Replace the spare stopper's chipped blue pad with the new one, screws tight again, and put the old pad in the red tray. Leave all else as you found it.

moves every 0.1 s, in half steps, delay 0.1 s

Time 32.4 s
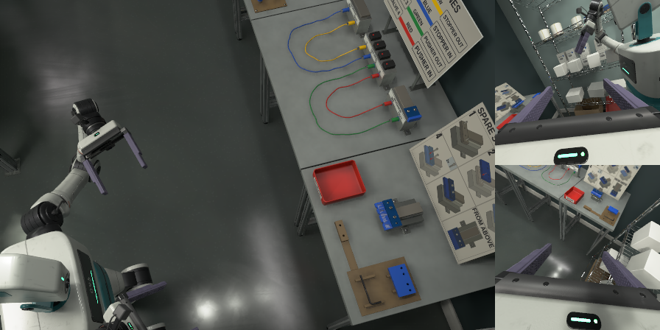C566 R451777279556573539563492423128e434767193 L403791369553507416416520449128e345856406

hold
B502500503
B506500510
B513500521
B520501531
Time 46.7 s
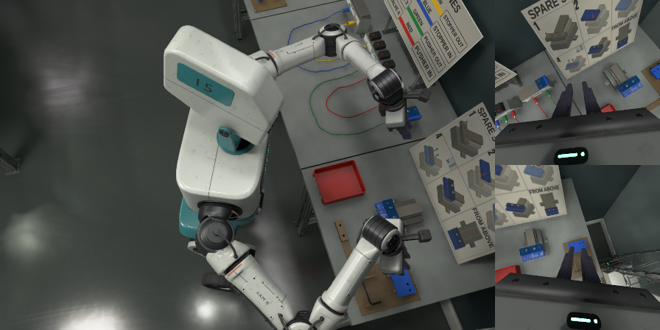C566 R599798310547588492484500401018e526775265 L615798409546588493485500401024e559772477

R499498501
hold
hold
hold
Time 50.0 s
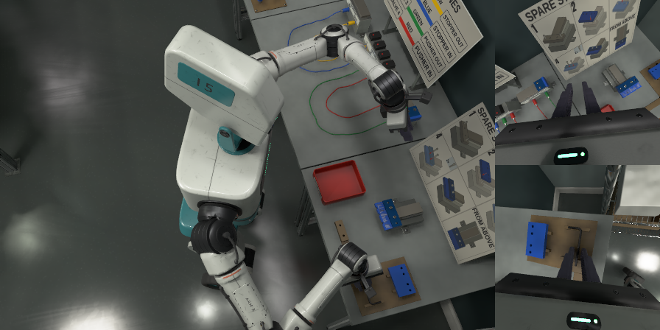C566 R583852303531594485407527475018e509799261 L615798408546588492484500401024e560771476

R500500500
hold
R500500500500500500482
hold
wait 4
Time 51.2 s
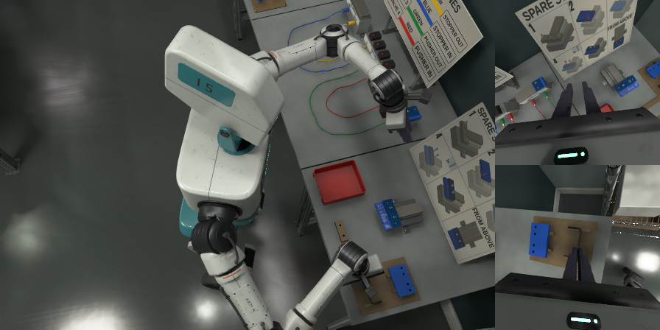C566 R583848303532594486407527474004e509798261 L614798407546588489482497402024e559772477

R500422528492458500500 L477504475484514501500
R499436538487444501500 L474504472480516503500
R500456545484436501500 L470504468479516504500
R500468548486432500500 L467502465479518504500
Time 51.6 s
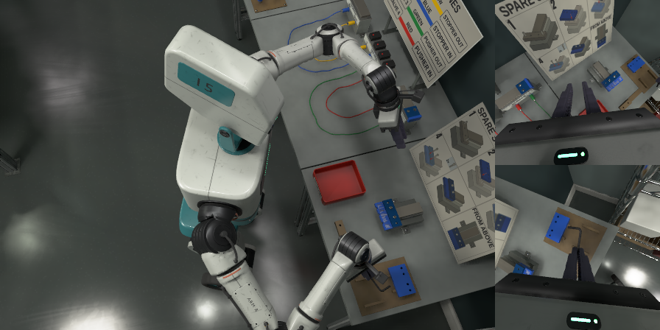C566 R583833310535593490422523442004e513792260 L609798401542587473471484406024e557775480

R500470548487430499500 L466502463479520504500
R497472551487430499500 L464502465477518503500
R497474554487432496500e516480504 L464504465477518503500
R499476558487432493500e516482504 L467504465479520504500
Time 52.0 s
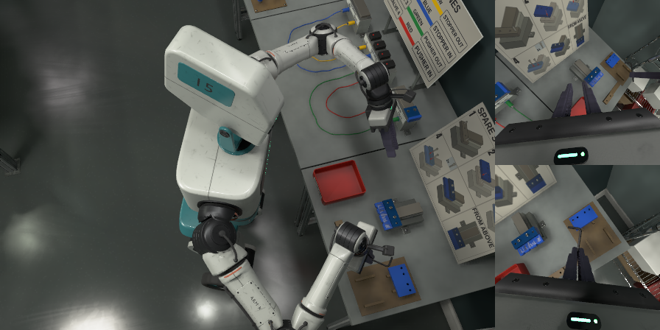C566 R583826321539592500463516408004e517788261 L601799393535581453459468414024e553780485

R498478562489432492500e514486506 L466502463479520504500
R498480565490432490500 L464502465477520503500
R498480565491432489500 L464500468477518503500
R498480562493432487500 L466500466479518504500
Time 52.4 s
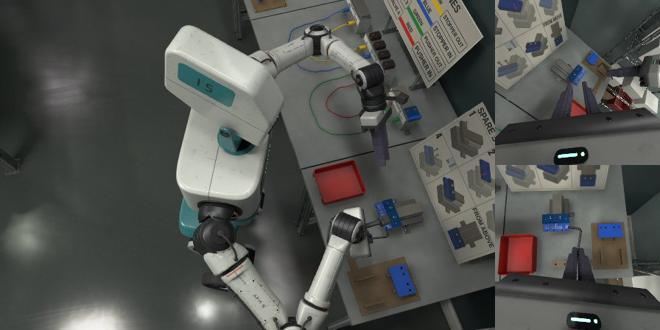C566 R582821335542590513516507402004e521785263 L593800385524573436448454428024e549785488

R496484558494432483500 L466500466479518504500
R497486548497434477500 L469502469479516504500
R499488538501436473500 L470500473482516502500
R499488530507438470500 L473500476487512501500
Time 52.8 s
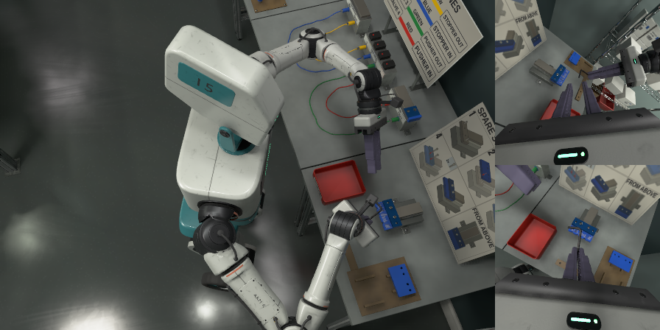C566 R582818347543584532563497422004e521784263 L586800378513562423441442444024e545790489

R499490521508440466500 L477502477493506501500
R496492516510440465500 L480504480
R496492513511442466500 L483504486
R497492509511450469500 L486502489
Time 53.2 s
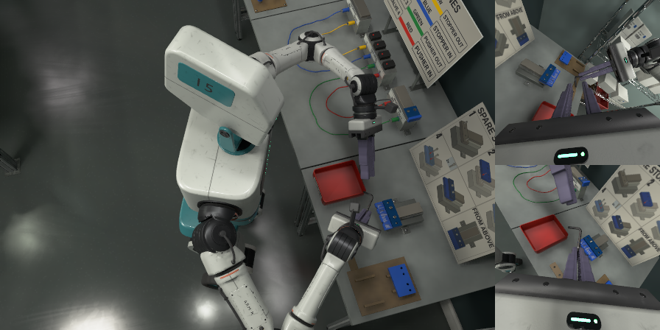C566 R581816352542570557589481458004e510787256 L581800374509558419439439449024e544793489

R499494507510460473500 L489502489
R497496506506470480500 L491502492
R496498504504478487500 L494500494
R497500503501488493500 L496500496
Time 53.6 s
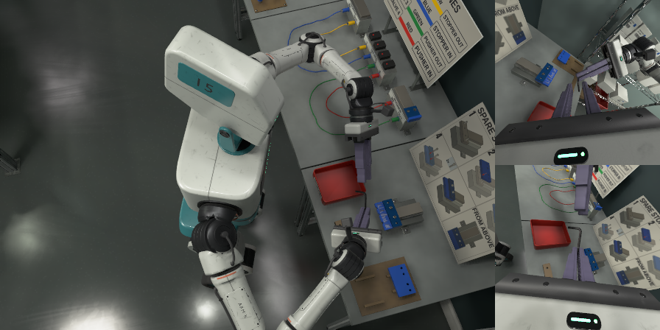C566 R580815353536559572592466482004e503789253 L578800371509558419439439449024e545794488

L497500497
hold
R500500500500500500500
L500500500
hold
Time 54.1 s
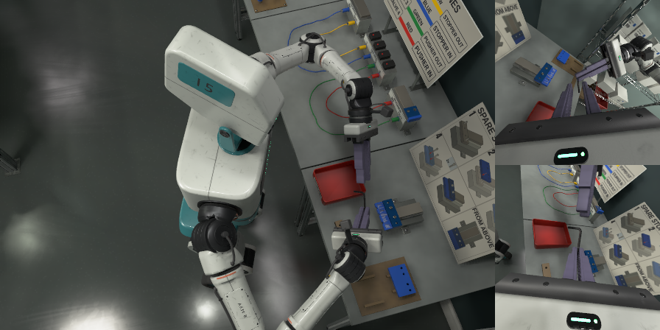C566 R580814353535558574592464485004e503790253 L578800371509558419439439449024e545794487

L500502497
L501514482
L504526462
L505532455
L505530458
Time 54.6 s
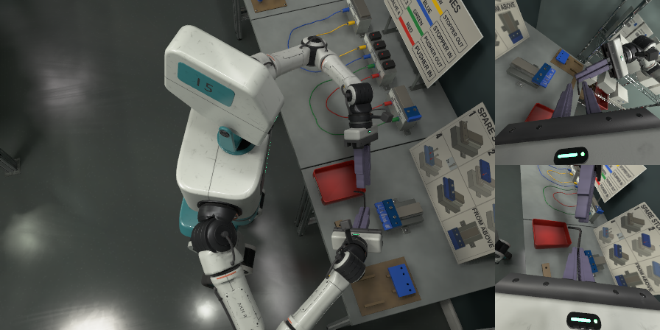C566 R580815353535558573592464485004e503790253 L578803367509558419439439449024e547796484

L504526465
L503520472
L503514480
L501510487
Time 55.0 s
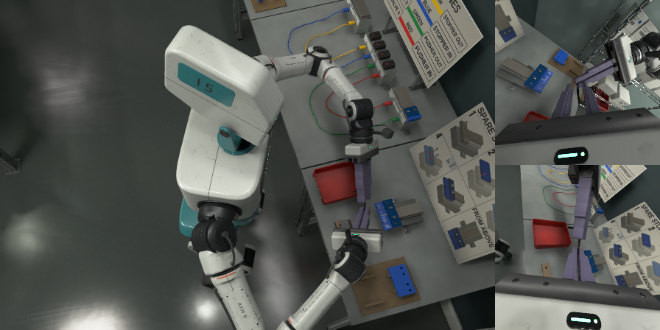C566 R580815353535558573592464485004e503790253 L579809358509558419439439449024e549800477

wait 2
L500500500
hold
L500500500500500500476
hold
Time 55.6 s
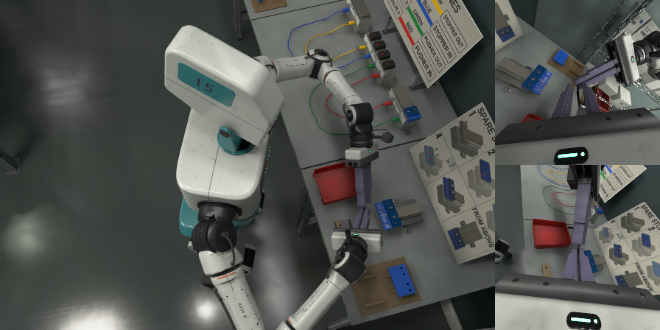C566 R580815353535558574592464485004e503790253 L579811357509558419439439449024e550801476

hold
hold
hold
hold
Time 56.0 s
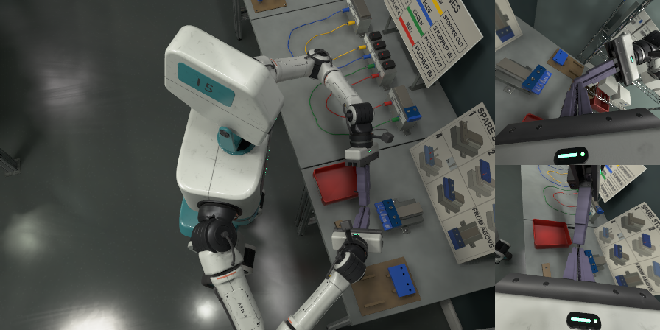C566 R580815353534558574592465485004e503790253 L579810357509558419439439449004e550801476

hold
hold
R500500500500500500520
hold
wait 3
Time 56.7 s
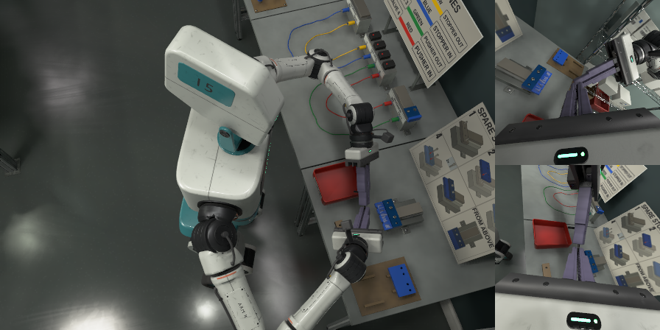C566 R580815353534558574592465485006e503790254 L579810357509558419439439449004e550801476

hold
R499496496
R494492489
R491486483
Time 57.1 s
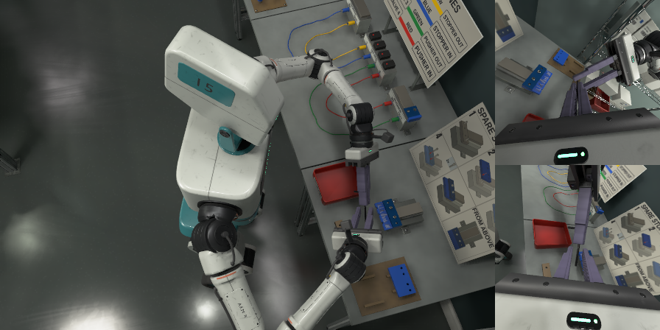C566 R580814353534558574592465485024e503790253 L579811357509558419439439449004e550801476

R490484479
R489480475 L507500501510504496500
R487480470500502500500 L521500504527514487500
R491484466500508503500 L528500503537528474500
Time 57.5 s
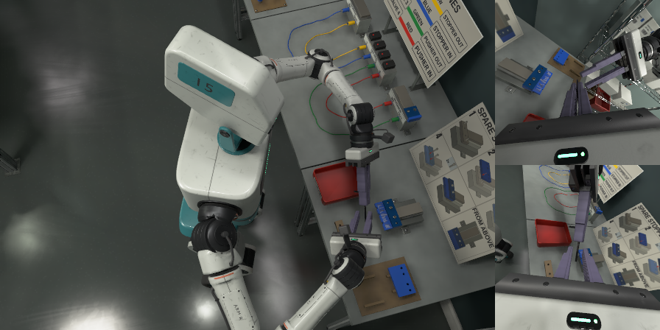C566 R578811348534558574592465485024e499787251 L580811357509560421438441448004e551800475

R497490460500518508500 L525500503535544459500
R504498459499524513500 L520500506529558450500
R508506463499528516500 L520498506529564450500
R513514467499532516500 L521498504529566453500
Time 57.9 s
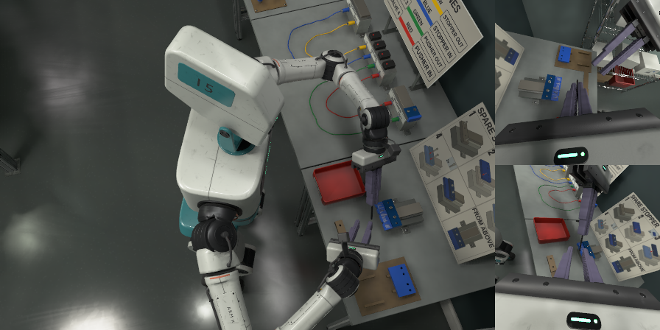C566 R577808340540561569592470474024e493783247 L585811358506577436411476462004e560789466

R514518469499532516500 L521498504529570456500
R514518472497532517500 L520498506527572459500
R513518476497532517500 L520498506527574462500
R513518479499532516500 L520498506528576466500
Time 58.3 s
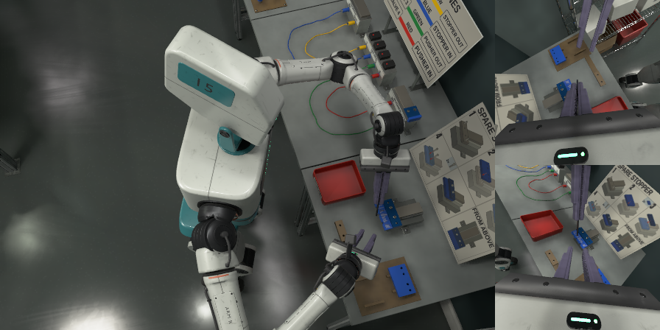C566 R580812333547567557586481452024e492781247 L590810359504587452402512513004e566780457

R513518476499532516500 L521498504527576470500
R513518476499532516500e516496504 L521498504527578473500
R510518479499532516500 L521498507525580474500
R508516480499530516500 L521498507524580479500
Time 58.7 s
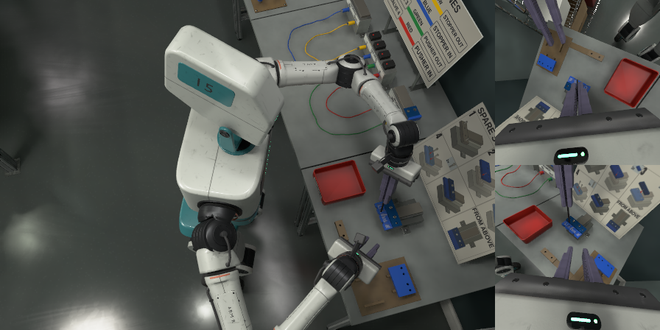C566 R583816328551574544573490432024e494781247 L595810360502595469432524569004e569771447

R508514480497526514500 L523500506525582483500
R510514482499524513500 L523502506525584489500
R507514484499524513500 L523506506525584491500
R504512487499520510500 L523510506521584493500
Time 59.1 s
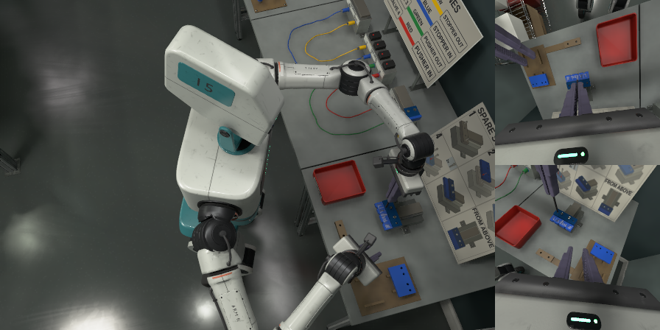C566 R585819323551580533558497418024e499781249 L600810361500599487490513599004e570764436

R504510487497518509500 L521516504516584496500
R506508489499514507500 L517520503510578499500
R507508490 L511520500504568499500
R504508490499502501500 L508520500501550499500
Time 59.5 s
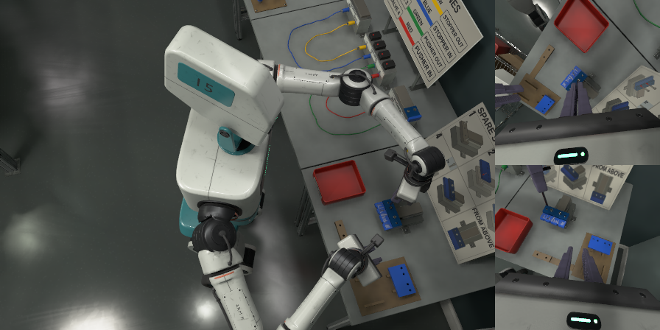C566 R586822321549583525546500411024e502782251 L604813362499600500551501586004e568761426

R503506491 L508524500500526500500
R504504496 L507522499499508499500
L503512500
L500502500500500500500
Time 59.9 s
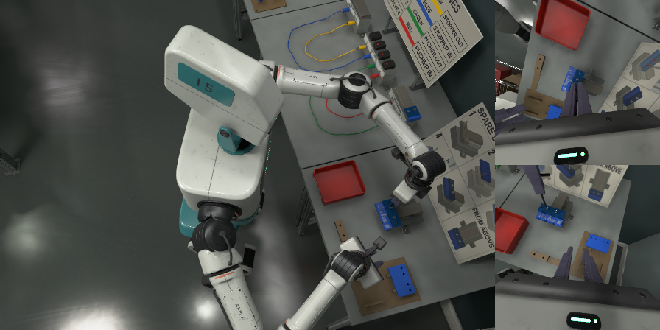C566 R587823319549584524545499411024e502782251 L606818362500600501570500571004e568763425

R499500499 L500500500
hold
hold
hold
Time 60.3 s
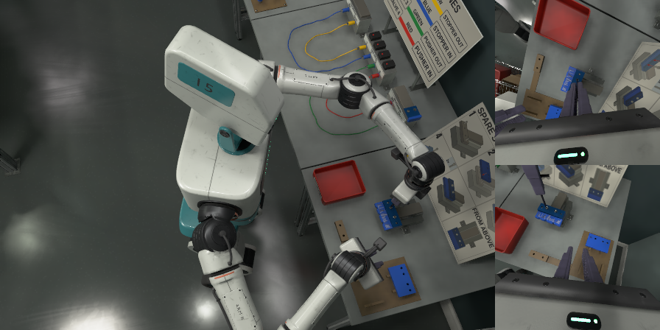C566 R587823319549584524545499411024e502782250 L606818362500600501570500571004e568763425

L500504500500502500500
L503510500500508500500
L504512501500512500500
L503508500500510500500
L501506501500508500500
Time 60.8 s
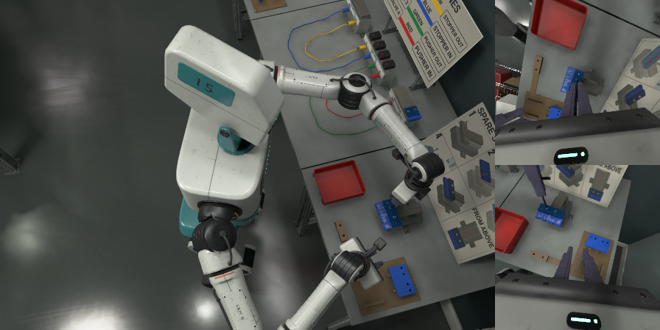C566 R587823319549584524545499411024e502782250 L606820362499600500574500568004e568764425

hold
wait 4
L500506500
L497504497
L496502496500486500500
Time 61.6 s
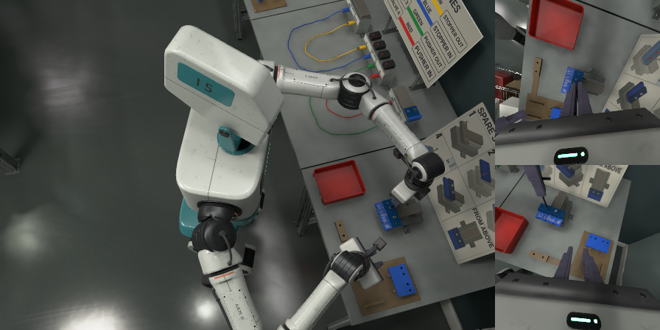C566 R587823319549584524545499411024e502782250 L606820362500600500576500565004e568764425

L496504496500460500500
L499504499500442500500
L499504499500438500500
L499506499500436500500
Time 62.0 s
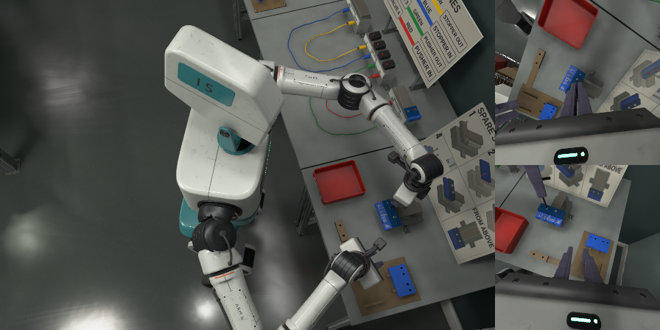C566 R587823319549584524545499411024e502782250 L606820362500600501556499583004e568764425

L500506500499436501500
L500506500499436501500
L499506499500436500500
L499504499500438500500
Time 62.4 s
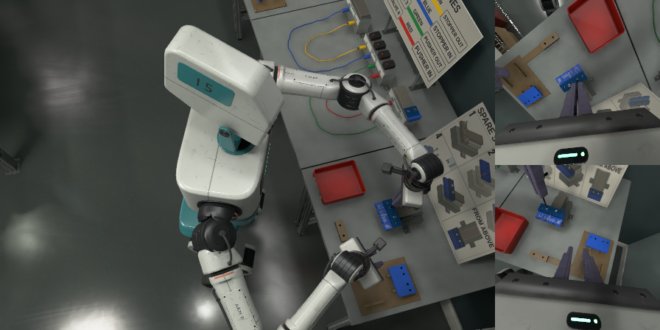C566 R587823319549584524545499411024e502782250 L606820362500600500511500599004e568764425

L499504499500438500500
L500504500499450501500
hold
hold
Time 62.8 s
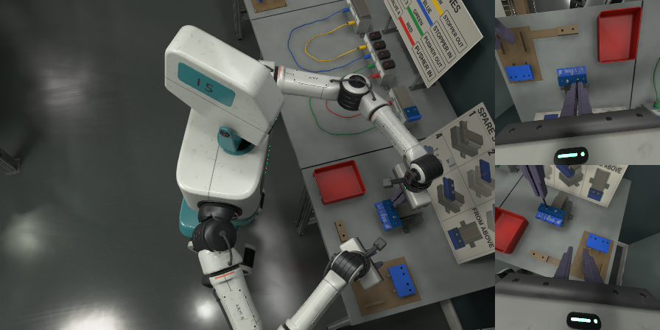C566 R587823319549584524545499411024e502782250 L606821362500600501467499594004e568765425

L500500497500500500500
hold
hold
L499500499499480499500
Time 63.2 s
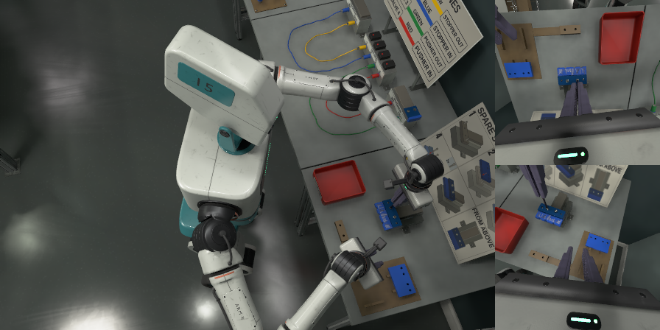C566 R587823319549584524545499411024e502782250 L606821362499600501465499594004e568764425

L499500499499442499500
L500500497500418500500
L500502500499410501500
L499502499499410499500
